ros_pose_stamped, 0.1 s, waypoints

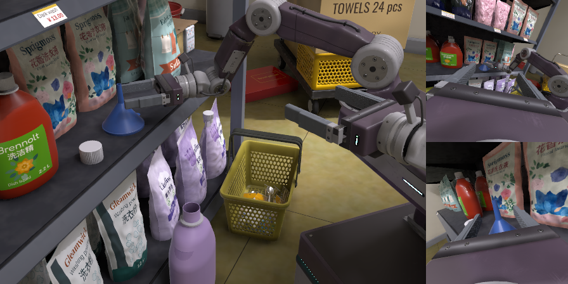R 602 -501 588, 100 0 0, 0 -100 0, 85. L 369 43 782, 26 -96 -7, -97 -26 1, 110. Camera 799 667 1154, -30 -80 -52, -93 36 0
right_pose: {position: {x: 0.6023, y: -0.5007, z: 0.5877}, orientation: {x: -0.709, y: 0.000, z: -0.706, w: 0.002}}
right_gripper: {position: 0.0850}
left_pose: {position: {x: 0.3691, y: 0.0426, z: 0.7822}, orientation: {x: 0.582, y: -0.444, z: 0.538, w: 0.417}}
left_gripper: {position: 0.1100}

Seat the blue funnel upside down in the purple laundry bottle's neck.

right_pose: {position: {x: 0.6177, y: -0.5008, z: 0.5858}, orientation: {x: -0.709, y: -0.003, z: -0.705, w: 0.002}}
right_gripper: {position: 0.0810}
left_pose: {position: {x: 0.3690, y: 0.0428, z: 0.7822}, orientation: {x: 0.581, y: -0.444, z: 0.539, w: 0.417}}
